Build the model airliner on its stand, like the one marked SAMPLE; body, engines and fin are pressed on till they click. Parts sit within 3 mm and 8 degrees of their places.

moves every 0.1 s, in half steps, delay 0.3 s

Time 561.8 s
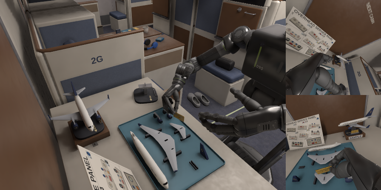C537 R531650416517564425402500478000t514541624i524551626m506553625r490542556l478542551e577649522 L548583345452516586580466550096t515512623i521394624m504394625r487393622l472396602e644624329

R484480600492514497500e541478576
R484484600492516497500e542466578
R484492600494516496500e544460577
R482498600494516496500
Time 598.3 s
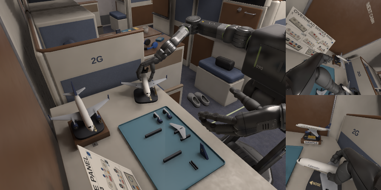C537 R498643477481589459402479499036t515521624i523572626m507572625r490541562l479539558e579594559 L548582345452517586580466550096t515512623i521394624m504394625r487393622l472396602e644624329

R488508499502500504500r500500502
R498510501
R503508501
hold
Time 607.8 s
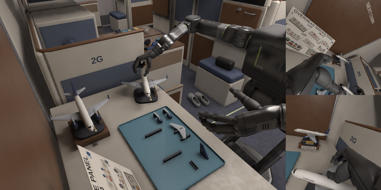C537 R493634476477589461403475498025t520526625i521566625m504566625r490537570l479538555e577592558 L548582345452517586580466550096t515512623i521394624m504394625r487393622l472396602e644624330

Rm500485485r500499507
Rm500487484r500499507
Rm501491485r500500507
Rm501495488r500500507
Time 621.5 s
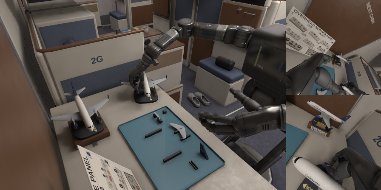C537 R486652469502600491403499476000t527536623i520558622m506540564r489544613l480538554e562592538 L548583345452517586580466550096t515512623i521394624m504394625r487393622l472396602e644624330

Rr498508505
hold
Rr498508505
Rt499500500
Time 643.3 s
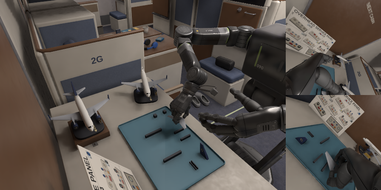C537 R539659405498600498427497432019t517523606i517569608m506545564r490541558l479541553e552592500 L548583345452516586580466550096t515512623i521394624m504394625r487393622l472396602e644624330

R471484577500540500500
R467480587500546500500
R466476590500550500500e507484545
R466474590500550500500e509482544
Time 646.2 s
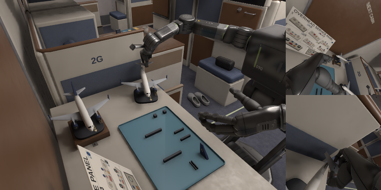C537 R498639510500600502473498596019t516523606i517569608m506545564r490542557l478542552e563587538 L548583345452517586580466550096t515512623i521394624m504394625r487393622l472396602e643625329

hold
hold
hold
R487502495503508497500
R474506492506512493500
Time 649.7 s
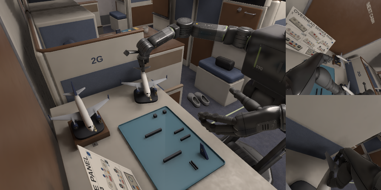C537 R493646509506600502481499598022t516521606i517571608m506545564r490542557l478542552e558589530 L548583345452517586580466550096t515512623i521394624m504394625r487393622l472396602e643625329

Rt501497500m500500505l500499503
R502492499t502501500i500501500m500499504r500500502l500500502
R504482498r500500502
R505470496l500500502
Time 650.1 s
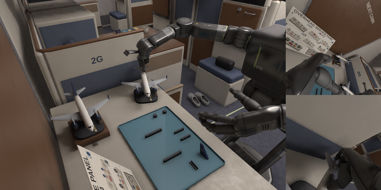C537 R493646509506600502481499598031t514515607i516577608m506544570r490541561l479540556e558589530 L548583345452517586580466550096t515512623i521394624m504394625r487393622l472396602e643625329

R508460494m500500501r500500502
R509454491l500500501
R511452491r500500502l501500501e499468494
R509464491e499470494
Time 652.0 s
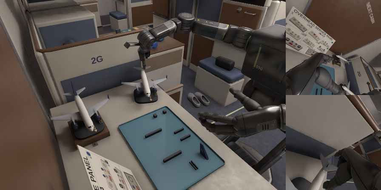C537 R495635507506600502481499598067t516492624i515605624m506543574r490540566l479539559e559583530 L548583345452517586580466550096t515512623i521394624m504394625r487393622l472396602e643625329

hold
hold
R513490475502492499500t500503501i499498500e500482491 Le496500502
R523482450504482498500t500508501i499493500e501464482
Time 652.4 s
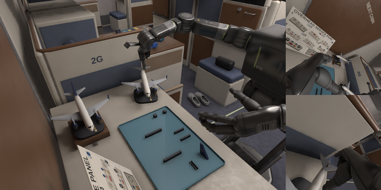C537 R495635507506600502481499598069t515488623i515601625m506543574r490540566l479539559e559583530 L548583345452517586580466550096t515512623i521394624m504394625r487393622l472396602e643625329

R533474428504472500500t500513501i500491500e502458479
R540474418504468500500t500512500i500493499e498470477
R543478410505466498500t500512500i500491499e498466466
R543482410505466498500t500513500i500489500e498460457
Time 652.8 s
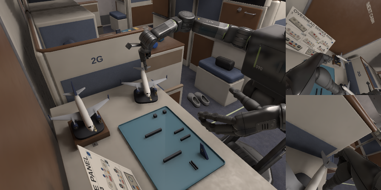C537 R497633502506600504475498597064t515491624i515597626m506543574r490540566l479539559e559579528 L548583345452517586580466550096t515512623i521394624m504394625r487393622l472396602e643625330

R544488408505464498500t500513500i500488500
R544494408505464498500t500512500i500488500
R544502408505464498500t500510500i500488500
R545506407504464498500t500509500i500488500
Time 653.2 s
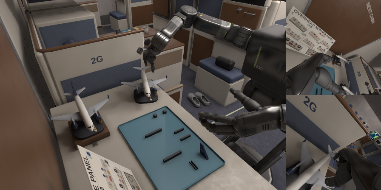C537 R506629483505599509451494587042t515507624i515584625m506543574r490540566l479539559e559571522 L548583345452517586580466550096t515512623i521394624m504394625r487393622l472396602e643625330

R545512409504466498500t500509500i500494500
R543516410505466498500t500499500
R543522410505466498500t501513497i502485496m500500499r500500499l500500499
R543526410504464498500t500501500i500498500m499500500r499500500l500499500
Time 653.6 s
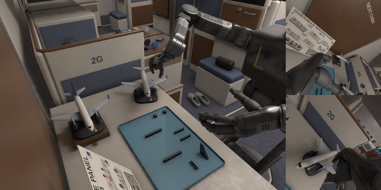C537 R515629463503599515430492571021t515521624i515569626m506543574r490540566l479539559e557568511 L548583345452516586580466550096t515512623i521394624m504394625r487393622l472396602e643625330

R542530413504466498500t500502500i500501500m500500501
R543534415504466498500t501513496i502490496m500500499r500500499l500500499
R542534417504466498500t500500501i500503501m501500500r500500501l500501500
R541532416504466498500m500501500l500500501
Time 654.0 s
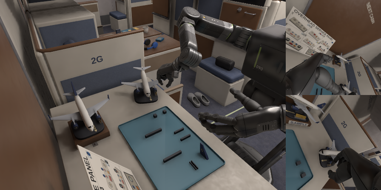C537 R523634443500598520414490550006t515530623i516559624m506543574r490540565l479539559e556569497 L548583345452516586580466550096t515512623i521394624m504394625r487393622l472396602e643625330

R542530413504466500500t499493502m500500501r500500501
R543528415506466499500i499503500
R543528415505466498500
R543526415504466498500
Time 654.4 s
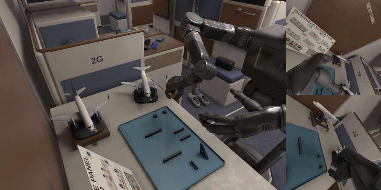C537 R532642424496597523404490526007t515531624i516562625m507544574r490540566l478539559e557572482 L548583345452516586580466550096t515512623i521394624m504394625r487393622l472396602e643625330

R542522413504466498500
R544520412504464498500e524530436
R544520412504464498500e521546444
R543518415504464498500e517568451
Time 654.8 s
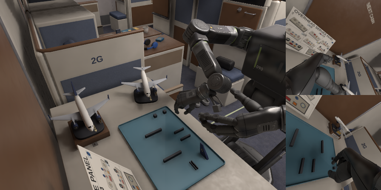C537 R541648405491596526400491501011t515529624i515565625m506544575r490540566l478539560e560576467 L548583344452516586580466550096t515512623i521394624m504394625r487393622l472396602e643625330

R540514418504466498500e520572456
R538514424504468498500e524572456
R531508438502474499500e525556462
R523506454500482500500e521540473
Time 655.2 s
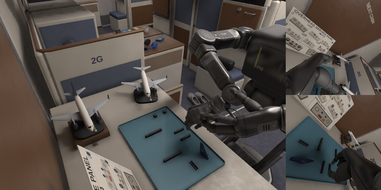C537 R550652385485595527404493474011t515529624i515565625m506544575r490540566l478539560e565586455 L548583344452516586580466550096t515512623i521394624m504394625r487393622l472396602e643625330

R513500476500490500500e513520485
hold
hold
hold
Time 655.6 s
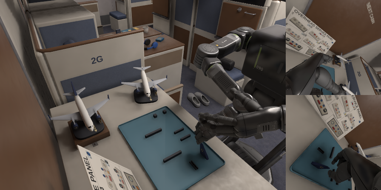C537 R556655371482595526410495456011t515529624i515565625m506544575r490540566l478539560e570598447 L548583344452516586580466550096t515512623i521394624m504394625r487393622l472396602e643625330

hold
hold
R500498504
hold
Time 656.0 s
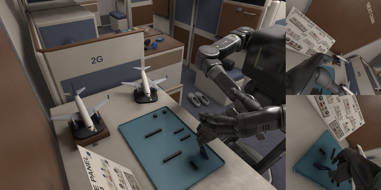C537 R557655370481595526411495454011t515529624i515565625m506544575r490540566l478539560e570599446 L548583345452516586580466550096t515512623i521394624m504394625r487393622l472396602e643625330

R500498504
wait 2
R507520492498500501500e510532493
R513542485e518550487
R512548488e519544485
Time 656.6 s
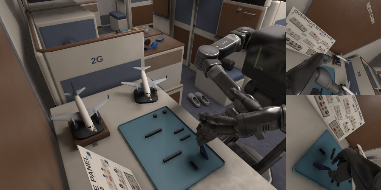C537 R557655370481595526411495454011t515529624i515565625m506544575r490540566l478539560e570599447 L548583345452516586580466550096t515512623i521394624m504394625r487393622l472396602e643625330

R506538493498498501500e513536490
R502530499e508534499
R501522502e506528499
R502510504
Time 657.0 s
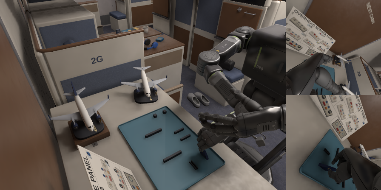C537 R558662368481595525411494454011t515529624i515565625m506544575r490540566l478539560e573606445 L548583344452516586580466550096t515512623i521394624m504394625r487393622l472396602e643625330

hold
hold
hold
Rt500503500i500498500
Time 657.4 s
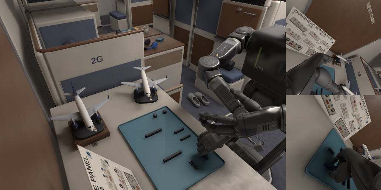C537 R559668367481595525412494454011t515529624i515565625m506544575r490540566l478539560e574611445 L548583345452516586580466550096t515512623i521394624m504394625r487393622l472396602e643625330

Rt500505500i500496500
Rt500505500
Rt500504500i500496500
R501498502t500504500i500496500
Rt500504500i500496500
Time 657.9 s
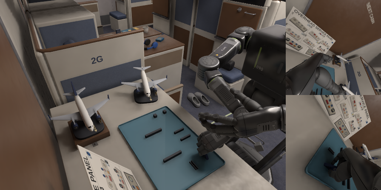C537 R559668367481595524412494454006t515532624i515562625m506543575r490540566l478539560e574611445 L548583345452516586580466550096t515512623i521394624m504394625r487393622l472396602e643625330

Rt500504500i501496500
Rt500499500i500495500
Rt501504498i501496498m500500499r500500499l501500499
Rt501510496i501491496m500500497r500500497l501500498
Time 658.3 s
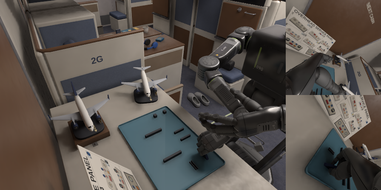C537 R559668367481595524412494454000t515536624i516558625m506543575r490540566l478539560e574611445 L548583345452516586580466550096t515512623i521394624m504394625r487393622l472396602e643625330

Rt502516495i502488495l501500497
R502486504m500500497r500500497
R500474504t501513496m500500497r500500497l501500497
R499460507m500500497r500500497
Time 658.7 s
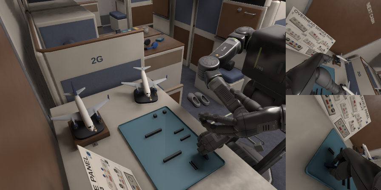C537 R559668367481595524412494454000t515536624i516556625m506544573r490540565l479539559e574611445 L548583345452516586580466550096t515512623i521394624m504394625r487393622l472396602e643625330

R496452511i502487495m500500497r500500497l501501498
R495452518m500500497r500500497l500500498
R493460523
R494476516m500500497r500501497l500500498
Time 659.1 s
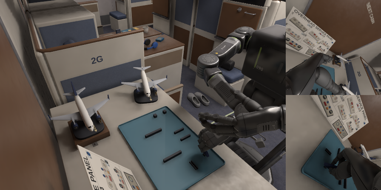C537 R558662368481595524412494454000t515537624i516557625m507544569r490540561l479539555e573609445 L548583345452516586580466550096t515512623i521394624m504394625r487393622l472396602e643625330

R499490507
Rm500500497l500501499
hold
R499496507m500501498r499501499l500501499
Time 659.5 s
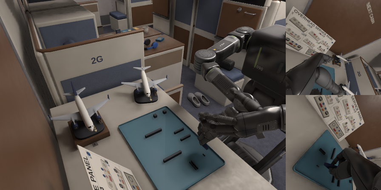C537 R557655371481595524412494454000t515537624i516557625m507544566r490540558l479539553e569604448 L548583345452516586580466550096t515512623i521394624m504394625r487393622l472396602e643625330

R489492529500502500500
R478490552500506500500e473502541
R470486573500506500500r500502499l500501499e461498559
R464484589500506500500e455474571
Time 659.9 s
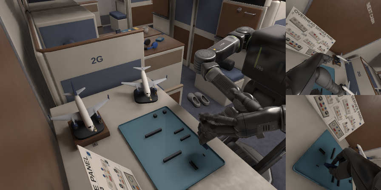C537 R557655372481595525412494454000t515537624i516557625m507545563r490541557l478540552e569604449 L548583344452516586580466550096t515512623i521394624m504394625r487393622l472396602e643625330

R460482595500508500500e457468579
R461478597500508500500
R462478596502508499500
R462478594502508499500
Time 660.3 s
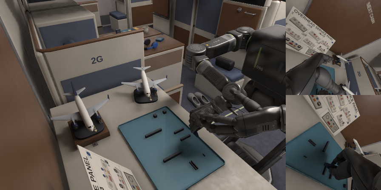C537 R549652388481595525410494458000t515537624i516557625m507545563r490543556l478541551e561602461 L548583345453516586580466550096t515512623i521394624m504394625r487393622l472396602e643625330

R460476595500508500500
R461474597500508500500
R461474597500508500500
R460472595502508499500e496492592
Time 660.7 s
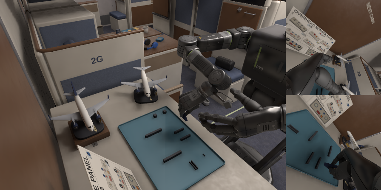C537 R541648408483595526407494463000t515537624i516557625m507545563r490543556l478541551e554597479 L548583345452516586580466550096t515512623i521394624m504394625r487393622l472396602e643625330

R461472593502508499500
R462472594500508500500
R462472594500506500500
R461470593500506500500
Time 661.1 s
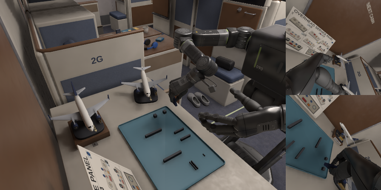C537 R532643428485595527405494468000t515537624i516557625m507545563r490543556l478541551e552594500 L548583345452516586580466550096t515512623i521394624m504394625r487393622l472396602e643625330

R461472593500508500500
R462474594500508500500
R462476594500508500500
R460480595502508499500
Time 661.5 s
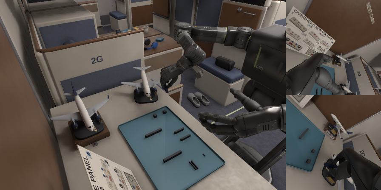C537 R524637448486595528404494473000t515537624i516557625m507545563r490543556l478541551e554592519 L548583345452516586580466550096t515512623i521394624m504394625r487393622l472396602e643625330

R461484597502508499500
R462486594500508500500
R460488595500508500500
R460492595500508500500
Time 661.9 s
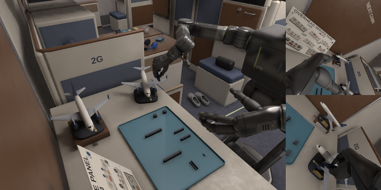C537 R515633469489595529402495479000t515537624i516557625m507545563r490543556l478541551e561591536 L548583345452516586580466550096t515512623i521394624m504394625r487393622l472396602e643625330

R461494597501508502500
R462498594501506502500
R463502592500506500500
R465504586500508500500
